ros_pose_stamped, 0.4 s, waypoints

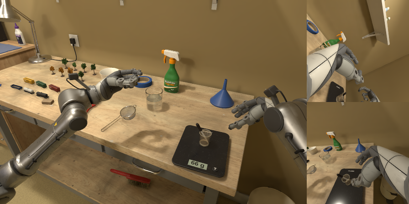R 739 -247 160, 4 71 -70, 100 -5 0, 58, tips 13 14 134, 25 87 136, 7 88 135, -11 43 71. L 693 61 261, 25 -94 22, -97 -26 0, 12, tips 16 -31 123, 18 -71 124, 7 -47 80, -11 -43 71. Camera 171 -262 536, 75 40 -52, 46 -89 -1
right_pose: {position: {x: 0.7392, y: -0.2472, z: 0.1597}, orientation: {x: -0.669, y: -0.636, z: -0.279, w: 0.265}}
right_gripper: {position: 0.0577}
right_thumb: {thumb_x: 0.0125, thumb_y: 0.0137, thumb_z: 0.1339}
right_index: {index_x: 0.0254, index_y: 0.0875, index_z: 0.1357}
right_middle: {middle_x: 0.0069, middle_y: 0.0878, middle_z: 0.1351}
right_ring: {ring_x: -0.0106, ring_y: 0.0431, ring_z: 0.0714}
left_pose: {position: {x: 0.6930, y: 0.0612, z: 0.2612}, orientation: {x: 0.494, y: -0.380, z: 0.620, w: 0.477}}
left_gripper: {position: 0.0118}
left_thumb: {thumb_x: 0.0164, thumb_y: -0.0307, thumb_z: 0.1226}
left_index: {index_x: 0.0177, index_y: -0.0708, index_z: 0.1237}
left_middle: {middle_x: 0.0067, middle_y: -0.0466, middle_z: 0.0797}
left_ring: {ring_x: -0.0107, ring_y: -0.0435, ring_z: 0.0710}

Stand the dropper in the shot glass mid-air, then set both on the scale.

finished: true
